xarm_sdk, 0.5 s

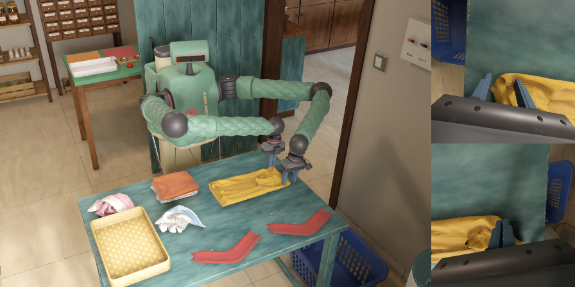R 678 138 43, 6 -8 -99, 5 100 -8, 3. L 803 151 17, -4 -15 -99, -5 -99 15, 49. Base. Camera 2074 -952 1282, -74 41 -54, 49 87 -1
right.set_servo_cartesian([678.3, 137.7, 43.2, -175.4, 3.9, 177.3])
right.set_gripper_position(27)
left.set_servo_cartesian([803.4, 151.2, 17.3, 171.5, 2.1, -3.0])
left.set_gripper_position(376)
base.move(0.0, 0.0, 0.0)

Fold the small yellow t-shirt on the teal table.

right.set_servo_cartesian([678.5, 137.7, 43.2, -175.4, 4.0, 177.3])
right.set_gripper_position(3)
left.set_servo_cartesian([803.6, 146.3, 14.0, 170.9, 2.5, -3.3])
left.set_gripper_position(290)
base.move(0.0, 0.1, 0.0)
